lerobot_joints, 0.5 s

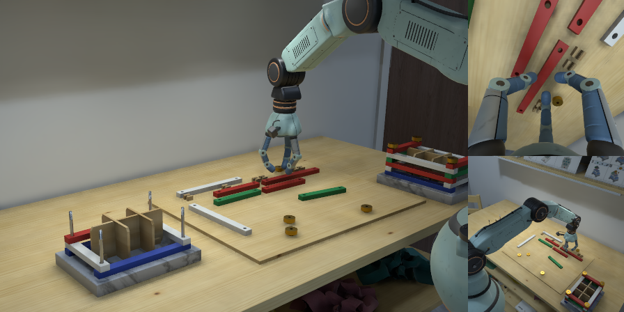R joints 11 62 58 2 54 -8, 640 -131 44, 1 0 -100, 100 -7 1, 34, tips 0 -25 146, 22 12 146, -22 13 147. Torso joints 308. Base. Camera -398 964 514, 72 -64 -28, -66 -75 1
{"j1.pos": 11.4, "j2.pos": 62.2, "j3.pos": 58.0, "j4.pos": 1.6, "j5.pos": 54.1, "j6.pos": -8.4, "grip.pos": 24, "thumb_x.pos": 0.0, "thumb_y.pos": -25.3, "thumb_z.pos": 146.5, "index_x.pos": 21.5, "index_y.pos": 12.4, "index_z.pos": 146.1, "middle_x.pos": -21.7, "middle_y.pos": 12.7, "middle_z.pos": 146.5, "t1.pos": 308.1, "forward.pos": 0.0, "left.pos": 0.0, "turn_left.pos": 0.0}

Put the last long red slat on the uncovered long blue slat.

{"j1.pos": 11.3, "j2.pos": 63.2, "j3.pos": 56.2, "j4.pos": 0.9, "j5.pos": 55.7, "j6.pos": -8.0, "grip.pos": 24, "thumb_x.pos": 0.0, "thumb_y.pos": -25.0, "thumb_z.pos": 146.9, "index_x.pos": 21.7, "index_y.pos": 12.5, "index_z.pos": 146.1, "middle_x.pos": -22.3, "middle_y.pos": 13.2, "middle_z.pos": 146.4, "t1.pos": 308.1, "forward.pos": 0.0, "left.pos": 0.0, "turn_left.pos": 0.0}
